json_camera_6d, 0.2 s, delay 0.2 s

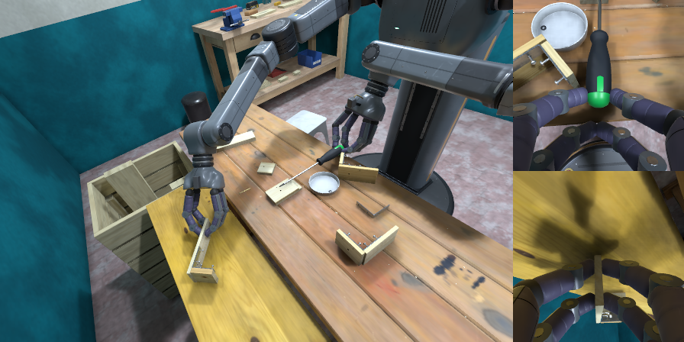R -141 165 676, 5 100 5, 98 -4 -19, 1, tips 22 -10 175, 22 10 175, -22 10 175, -22 -11 175. L 291 -78 775, -32 84 44, -48 -54 69, 20, tips 22 20 176, 22 -20 175, -22 -9 176, -22 5 176. Camera 1304, -17 -71 -68
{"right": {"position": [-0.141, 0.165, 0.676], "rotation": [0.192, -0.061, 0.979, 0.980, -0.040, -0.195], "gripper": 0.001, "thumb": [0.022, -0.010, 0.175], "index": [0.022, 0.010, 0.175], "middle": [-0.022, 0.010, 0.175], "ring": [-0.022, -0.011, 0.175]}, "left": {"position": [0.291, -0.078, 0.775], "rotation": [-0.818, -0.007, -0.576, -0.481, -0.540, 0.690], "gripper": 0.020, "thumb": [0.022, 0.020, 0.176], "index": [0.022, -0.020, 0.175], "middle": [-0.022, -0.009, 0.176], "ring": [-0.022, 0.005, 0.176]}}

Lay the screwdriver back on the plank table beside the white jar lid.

{"right": {"position": [-0.141, 0.165, 0.675], "rotation": [0.193, -0.059, 0.979, 0.980, -0.040, -0.195], "gripper": 0.000, "thumb": [0.022, 0.013, 0.163], "index": [0.023, -0.029, 0.149], "middle": [-0.021, -0.022, 0.157], "ring": [-0.021, 0.027, 0.152]}, "left": {"position": [0.295, -0.063, 0.789], "rotation": [-0.862, 0.152, -0.484, -0.482, -0.542, 0.688], "gripper": 0.005, "thumb": [0.022, 0.011, 0.173], "index": [0.025, -0.008, 0.171], "middle": [-0.022, 0.004, 0.170], "ring": [-0.022, -0.008, 0.170]}}
